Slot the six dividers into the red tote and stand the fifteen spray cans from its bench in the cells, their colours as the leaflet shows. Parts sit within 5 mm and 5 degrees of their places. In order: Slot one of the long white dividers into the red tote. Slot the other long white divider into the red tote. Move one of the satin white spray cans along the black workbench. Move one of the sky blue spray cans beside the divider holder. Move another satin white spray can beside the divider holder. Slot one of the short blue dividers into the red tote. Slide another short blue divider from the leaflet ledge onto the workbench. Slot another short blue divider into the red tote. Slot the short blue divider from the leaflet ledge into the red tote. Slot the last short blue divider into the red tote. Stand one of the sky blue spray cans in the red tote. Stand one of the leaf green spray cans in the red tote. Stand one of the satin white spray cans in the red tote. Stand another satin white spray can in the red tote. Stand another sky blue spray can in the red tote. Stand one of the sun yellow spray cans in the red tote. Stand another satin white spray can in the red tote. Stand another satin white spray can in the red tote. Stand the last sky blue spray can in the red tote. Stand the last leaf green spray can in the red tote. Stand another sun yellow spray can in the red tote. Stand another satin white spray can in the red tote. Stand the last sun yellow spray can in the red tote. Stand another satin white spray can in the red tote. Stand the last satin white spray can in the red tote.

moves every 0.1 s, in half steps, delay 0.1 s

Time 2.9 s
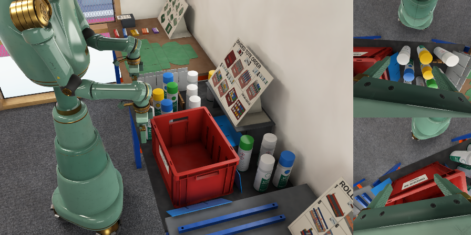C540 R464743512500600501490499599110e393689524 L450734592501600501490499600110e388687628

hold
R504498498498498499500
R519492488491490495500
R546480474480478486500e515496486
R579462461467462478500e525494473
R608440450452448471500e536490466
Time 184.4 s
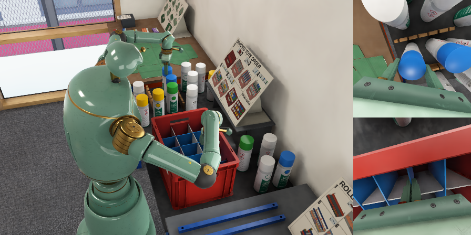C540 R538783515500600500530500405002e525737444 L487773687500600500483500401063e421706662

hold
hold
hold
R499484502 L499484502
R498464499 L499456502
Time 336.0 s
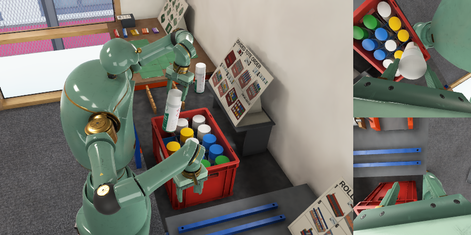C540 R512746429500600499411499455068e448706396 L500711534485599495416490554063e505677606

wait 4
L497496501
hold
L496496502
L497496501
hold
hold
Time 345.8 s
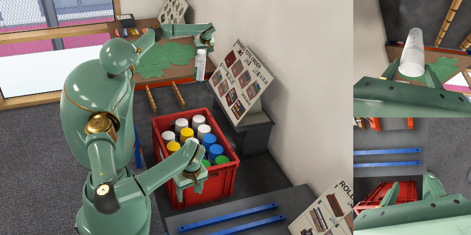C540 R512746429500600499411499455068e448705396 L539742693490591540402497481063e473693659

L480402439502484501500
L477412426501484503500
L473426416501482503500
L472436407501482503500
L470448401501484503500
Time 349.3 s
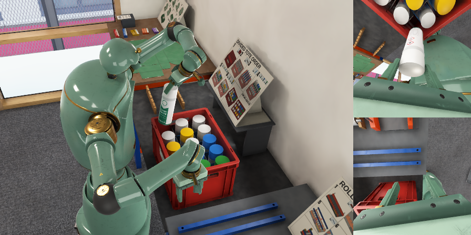C540 R512746429500600499411499455068e448706396 L494714549455587520440487421063e501671608

L497566501
L497566501
L496564500501500498500
L489562498503500495500
L476570493505502487500
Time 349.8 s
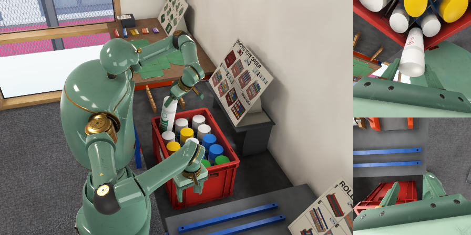C540 R512746429500600499411499455068e448706396 L494735549457588521439489421063e507684608

L467580490507502481500
L468584491505500484500
L480580495502498492500
L491566499502500497500
L497554501
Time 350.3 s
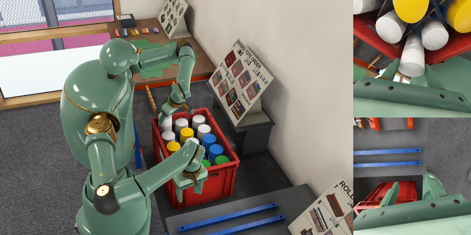C540 R512746429500600499411499455068e448706396 L488757547468592525438500421063e510695604

L498546499
L498540499
L500530500
L499522502
hold
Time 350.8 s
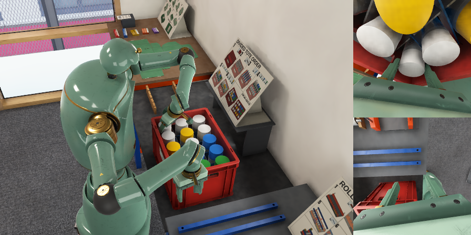C540 R512746429500600499411499455068e448706396 L487769547469592525438501421063e512702603

L497500501
hold
hold
L500502500500500500510
L500502500500500500503
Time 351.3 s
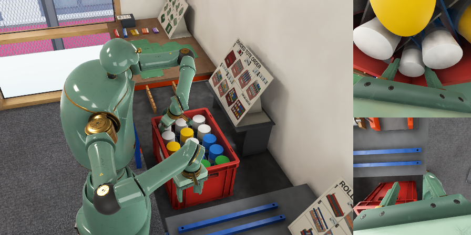C540 R512746429500600499411499455068e448706396 L487769547469592525438501421064e512702603

L500496500
L499474502
L499452502
L501434498
L508424495
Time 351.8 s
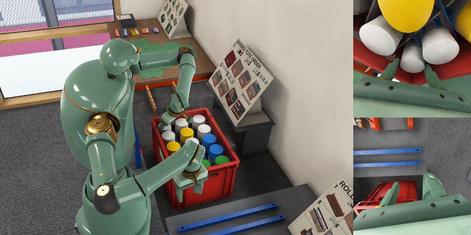C540 R512746429500600499411499455068e448706396 L487764547469592525438501421066e511699604

L532430482
L558440469
L572446461
L574448462
L570450465500500500500
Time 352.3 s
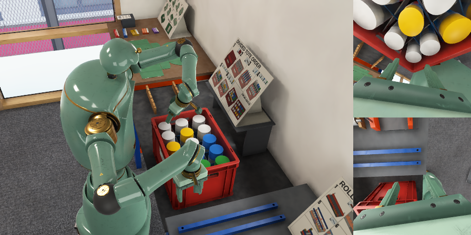C540 R512746429500600499411499455068e448706396 L498747541469592525438501421066e509686598

L561456468
L541472478
L523486488
L511496497
hold
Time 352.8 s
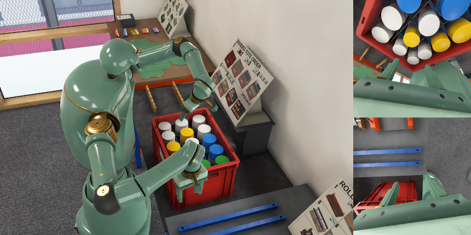C540 R512746429500600499411499455068e448706396 L512737534468591525438500421066e506679588

hold
hold
hold
hold
hold
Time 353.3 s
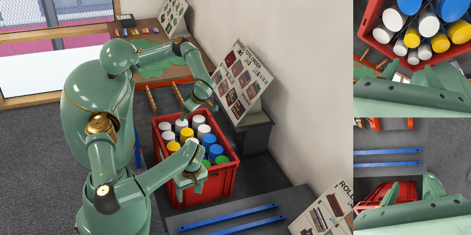C540 R512746429500600499411499455068e448706396 L512737534469592525438501421066e506679588

hold
hold
hold
